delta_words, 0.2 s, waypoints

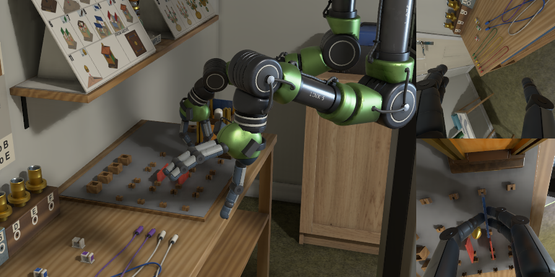R -37 721 1733, 5 100 -3, 93 -5 -36, 0, tips 0 -8 145, 12 8 147, -12 9 146. L -16 518 1038, -64 71 -31, 64 71 31, 126, tips 0 75 145, 12 -74 147, -12 -74 147. Base. Camera 790, 0 37 93, 100 0 0

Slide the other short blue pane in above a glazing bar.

R right 7 up 42 away 18 tipnear 1 cw 18t500508496i500492496m500494498 L right 0 B500500500
